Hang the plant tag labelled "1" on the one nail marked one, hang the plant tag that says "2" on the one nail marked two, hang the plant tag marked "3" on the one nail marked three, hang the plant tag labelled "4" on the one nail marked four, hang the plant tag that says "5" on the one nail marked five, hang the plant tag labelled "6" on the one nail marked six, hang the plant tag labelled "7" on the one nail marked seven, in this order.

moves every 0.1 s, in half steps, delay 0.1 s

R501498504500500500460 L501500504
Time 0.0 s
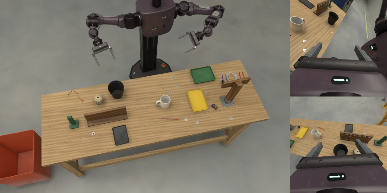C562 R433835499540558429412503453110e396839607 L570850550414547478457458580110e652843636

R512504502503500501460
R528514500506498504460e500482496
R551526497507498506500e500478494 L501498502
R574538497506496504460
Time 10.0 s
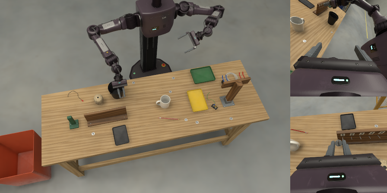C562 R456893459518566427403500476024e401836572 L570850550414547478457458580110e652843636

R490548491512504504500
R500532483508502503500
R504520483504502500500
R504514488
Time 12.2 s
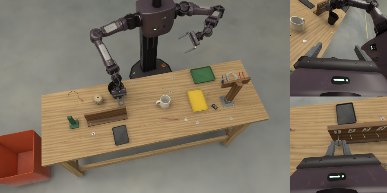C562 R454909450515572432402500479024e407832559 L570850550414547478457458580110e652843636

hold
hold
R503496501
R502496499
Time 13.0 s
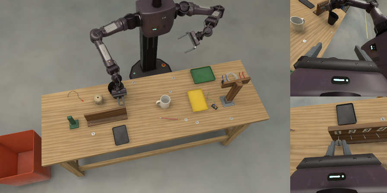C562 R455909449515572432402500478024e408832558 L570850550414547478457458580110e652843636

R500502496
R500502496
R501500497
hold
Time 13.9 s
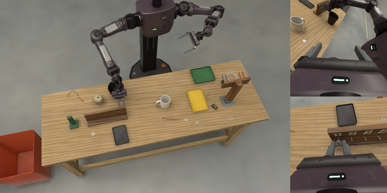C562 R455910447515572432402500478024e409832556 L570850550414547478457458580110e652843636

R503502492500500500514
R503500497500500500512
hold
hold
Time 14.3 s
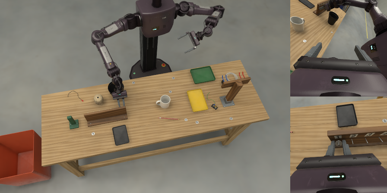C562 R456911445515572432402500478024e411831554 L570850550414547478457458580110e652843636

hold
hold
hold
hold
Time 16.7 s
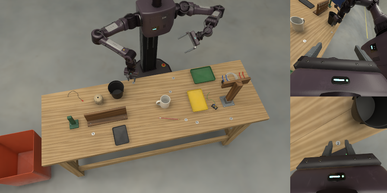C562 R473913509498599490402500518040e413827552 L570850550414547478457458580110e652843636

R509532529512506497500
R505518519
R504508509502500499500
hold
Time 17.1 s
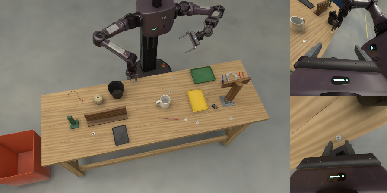C562 R475921516500600500403500522040e414829550 L570850550414547478457458580110e652843636

hold
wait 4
R498500501
hold
hold
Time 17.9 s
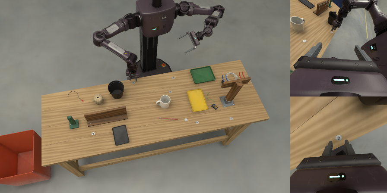C562 R475922516500600500402500522040e415829549 L570850550414547478457458580110e652843636

R499498503
R499500503500500500496
R499514503
R499530503
R498538501500500500496
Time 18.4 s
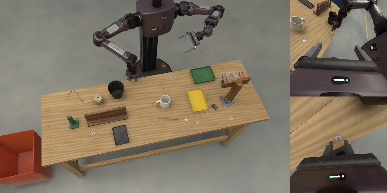C562 R475924516500600500402500522036e415830549 L570850550414547478457458580110e652843636

R500540500
R501532502
R499520503
R499508503
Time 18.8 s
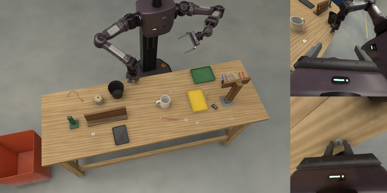C562 R475932516500600500402500522033e416832547 L570850550414547478457458580110e652843636

hold
hold
R499502503500500500496
hold
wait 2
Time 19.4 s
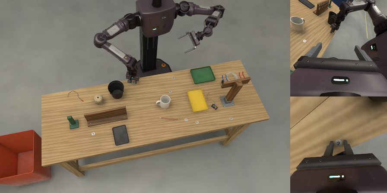C562 R475932516500600500402500522033e416832548 L570850550414547478457458580110e652843636

R499502503500500500496
hold
R499502503500500500496
hold
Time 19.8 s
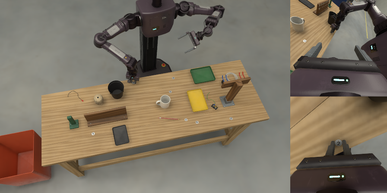C562 R475932516500600500402500522025e416832548 L570850550414547478457458580110e652843636

R499502503500500500496
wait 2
R498482501498500501505
R497458499494498500500
R494430490484494502500
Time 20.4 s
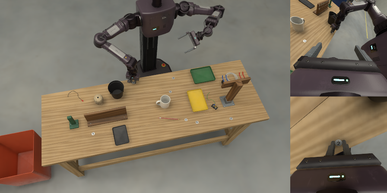C562 R475931516500600500402500522024e416832548 L570850550414547478457458580110e652843636

R488412481476490505500
R484406470472488507500
R480408461472488505500
R475410454471488503500
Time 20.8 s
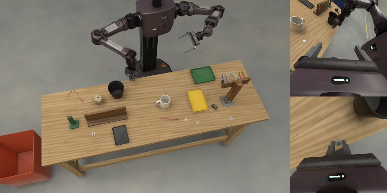C562 R473913511498599483401500515024e410830555 L570850550414547478457458580110e652843636

R471414447471488503500
R465424439471488503500
R459438430468488502500
R455456419468488502500
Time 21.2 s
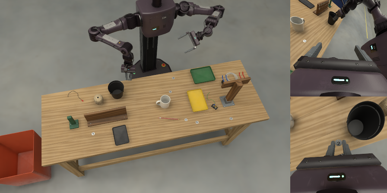C562 R467895499499593462400501506024e405830563 L570850550414547478457458580110e652843636

R451472414470488501500
R450488410470486499500
R450500410469486497500
R451514414469488497500
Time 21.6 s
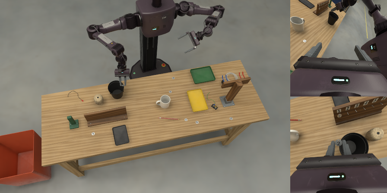C562 R456888480503582443400500496024e401834571 L570850550414547478457458580110e652843636

R454526417469488497500
R459540424477488496500
R465552432486488497500
R479554446500488500500
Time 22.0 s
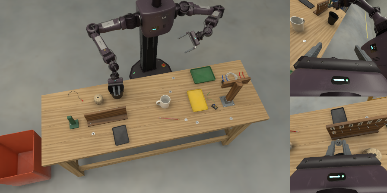C562 R446894461510569428401501487024e399836575 L570850550414547478457458580110e652843636

R494550457512490502500
R505540468512494502500e528482440 Le500504496
R506530478507498502500
R504516483503500501500
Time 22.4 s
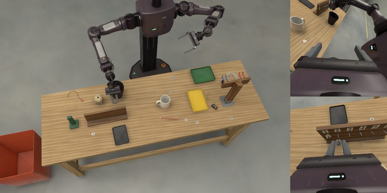C562 R443906451515572432402501479024e404834565 L570850550414547478457458580110e652843636

R503516492503500501500
R503508497
hold
hold
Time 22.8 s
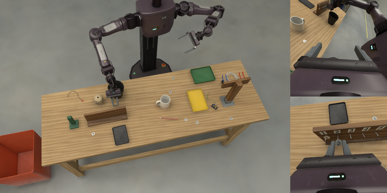C562 R443909448514573433402500479024e406833560 L570850550414547478457458580110e652843636

hold
hold
hold
R503496503
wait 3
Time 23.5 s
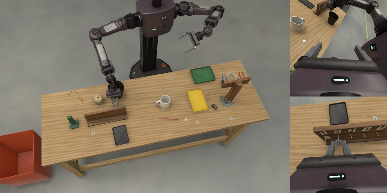C562 R444909448514573433402500479024e406833560 L570850550414547478457458580110e652843636

R500498500
R501500497
R503500497
R503500497
R500502496
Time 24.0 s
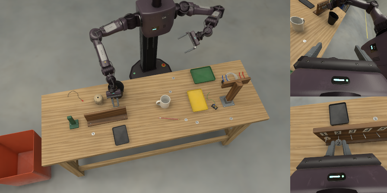C562 R444909446515573433402501479024e407833559 L570850550414547478457458580110e652843636

R500502496
hold
hold
hold
R501500497
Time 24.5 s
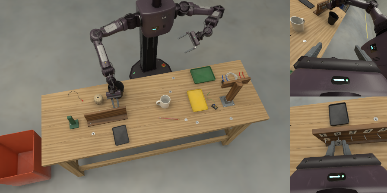C562 R444910445515573433402500479024e408832558 L570850550414547478457458580110e652843636

R503502492
R503502490
R503502492500500500515
R504500499500500500512
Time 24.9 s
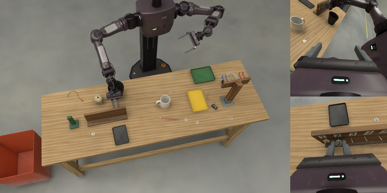C562 R445911443514573433402500479024e409832556 L570850550414547478457458580110e652843636

R501498502
hold
hold
hold
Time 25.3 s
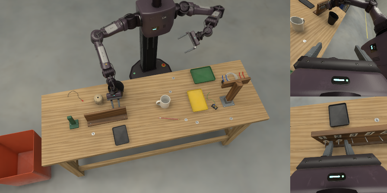C562 R445911443514573433402500479036e409832556 L570850550414547478457458580110e652843636

hold
hold
hold
Re499512498
Re498522501 Le499498498
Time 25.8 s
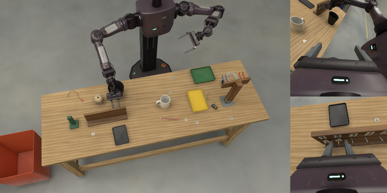C562 R445911443514573433402500479036e409832556 L570850550414547478457458580110e652843636

hold
Re500516500 Le500498496
hold
Re500520500 Le500502494
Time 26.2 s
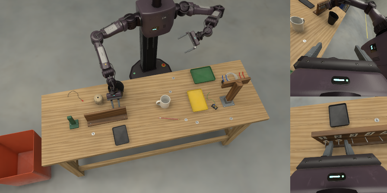C562 R445911443514573433402500479036e409836557 L570850550414547478457458580110e652843636

hold
Re503520501
hold
Re504520499
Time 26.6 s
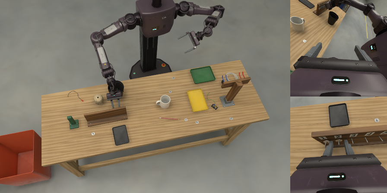C562 R445911443514573433402500479036e408840558 L570850550414547478457458580110e652843636

hold
Re504520499
Re503522501
R500498506e501522504
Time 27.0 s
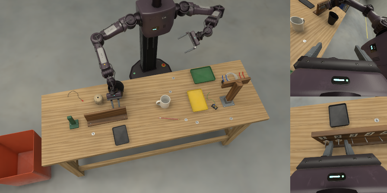C562 R445911443514573433402501479036e408843558 L570850550414547478457458580110e652843636

R498488518
R494480535496502500500
R488454546487510499500
R486434551481516497500
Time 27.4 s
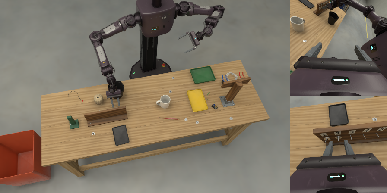C562 R444908448513572431402500481036e406843562 L570850550414547478457458580110e652843636

R491414536486518497500
R495402515491520499500
R498396501496520500500
R497398499500520500500
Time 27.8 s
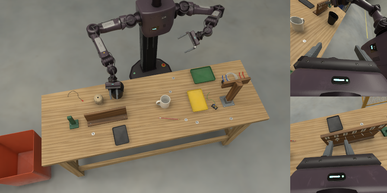C562 R441888454504564423400500495036e401834572 L570850550414547478457458580110e652843636

R496396501500522500500
R490396508500522500500
R484400519502520499500
R473408530502522499500
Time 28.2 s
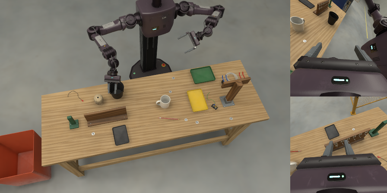C562 R440866454492564424401501511036e402835568 L570850550414547478457458580110e652843636

R458422547501522502500
R445440563501522502500
R437462574500522500500
R431480581502522499500
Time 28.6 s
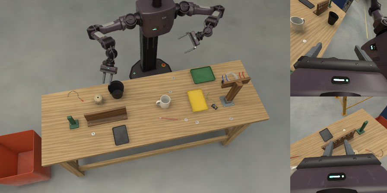C562 R430851465479564426404500527036e402833569 L570850550414547478457458580110e652843636

R429494582502522499500e478448586
R432504578500520500500e487426602
R435512580501520502500e497432600
R435518580500520500500
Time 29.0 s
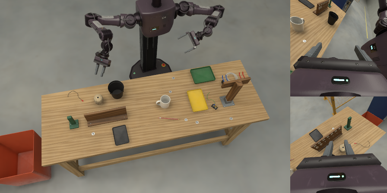C562 R415851483468564430409500542036e397821588 L570850550414547478457458580110e652843636

R436528577500520500500
R436536577502522499500
R437544574502522499500
R440548571500520500500
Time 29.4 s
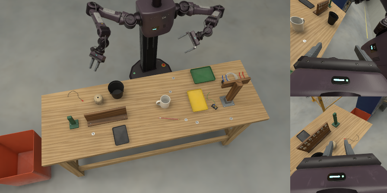C562 R401858499457564437418500557036e399813608 L570850550414547478457458580110e652843636

R445552567500520500500
R450552563500520500500
R459546553500516500500e510502537
R467536543500512500500e508504525
